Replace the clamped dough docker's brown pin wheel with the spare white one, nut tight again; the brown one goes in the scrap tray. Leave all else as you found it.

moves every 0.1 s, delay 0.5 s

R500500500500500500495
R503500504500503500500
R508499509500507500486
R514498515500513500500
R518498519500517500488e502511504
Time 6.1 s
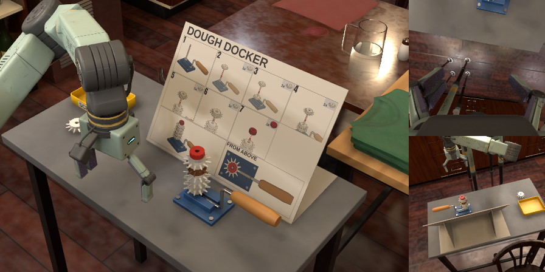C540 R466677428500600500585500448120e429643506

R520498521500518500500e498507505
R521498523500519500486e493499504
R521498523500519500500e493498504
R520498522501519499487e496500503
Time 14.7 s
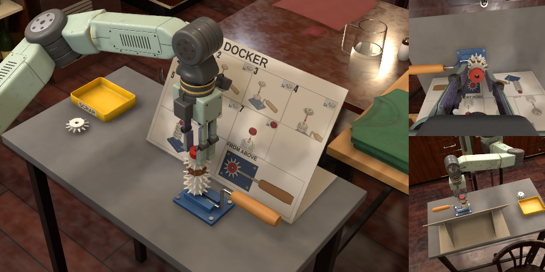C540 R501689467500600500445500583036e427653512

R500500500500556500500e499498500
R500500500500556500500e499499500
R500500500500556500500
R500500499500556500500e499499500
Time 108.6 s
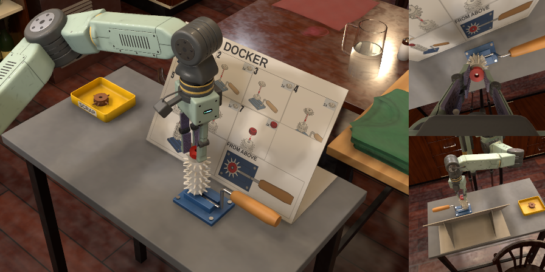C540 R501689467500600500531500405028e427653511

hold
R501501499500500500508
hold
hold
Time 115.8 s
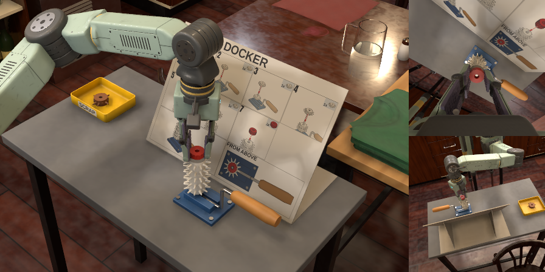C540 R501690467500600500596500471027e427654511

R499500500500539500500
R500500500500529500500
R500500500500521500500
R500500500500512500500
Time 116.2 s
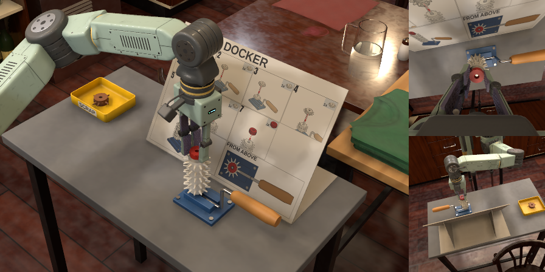C540 R501690467500600500549500413027e427653511

hold
hold
R501500500500500500513
hold
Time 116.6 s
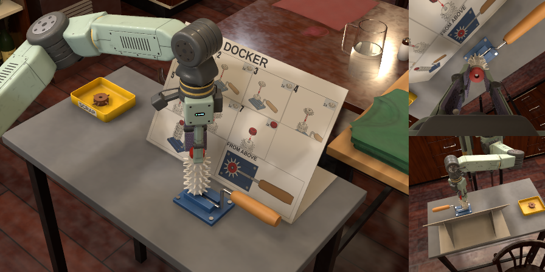C540 R501690467500600500507500400027e427655512

hold
hold
R500499500500500500503
R500496500
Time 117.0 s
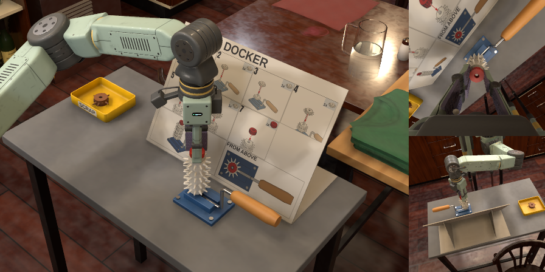C540 R501690467500600500504500400027e427656512

R500492500500500500505
R500486500
R499481499500500500512
R495476494
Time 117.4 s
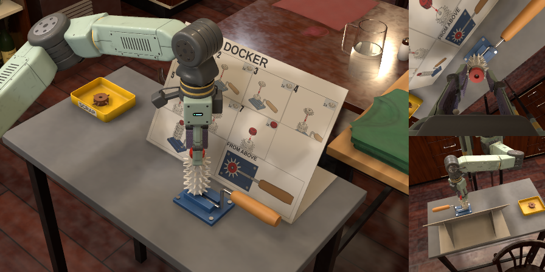C540 R501690467500600500503500400042e428656512

R491472489500500500517
R485476482
R481483476500500501514
R479492475
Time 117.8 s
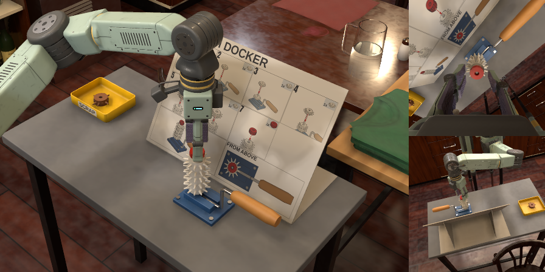C540 R501684466500600500503500400051e428653511

R480495476500500500509
R485498482
R489499488
R495500494
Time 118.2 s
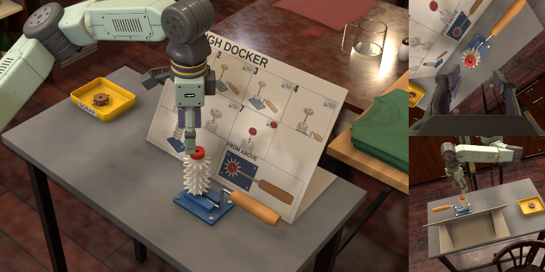C540 R496675460500600500503500400071e427647508

hold
hold
R500501500
hold
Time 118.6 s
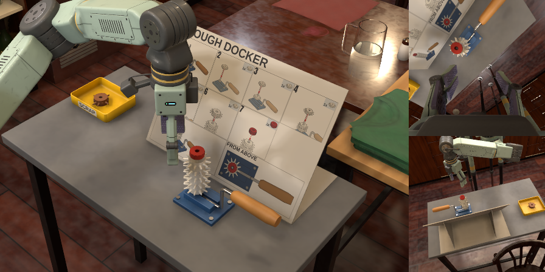C540 R489673451501600501503500400080e426645508

hold
hold
hold
hold
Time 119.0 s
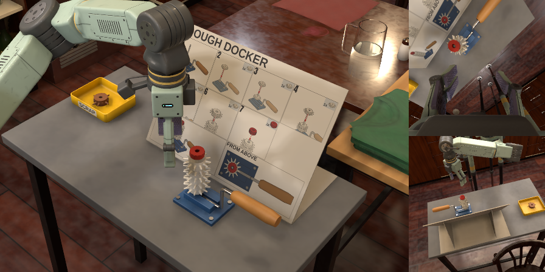C540 R489673451500600500503500400080e427645508

hold
hold
hold
hold
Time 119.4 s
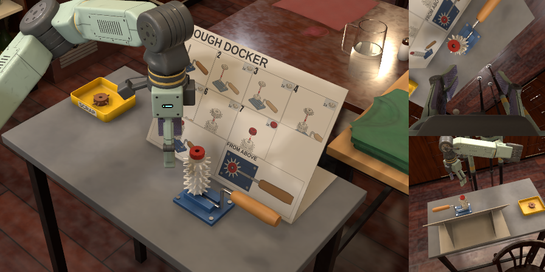C540 R489674451500600500503500400080e427645508

hold
hold
hold
hold
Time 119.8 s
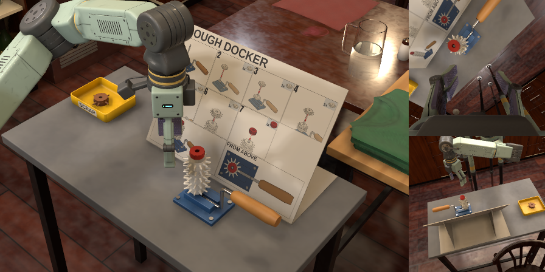C540 R489674451500600500503500400080e427645508

done
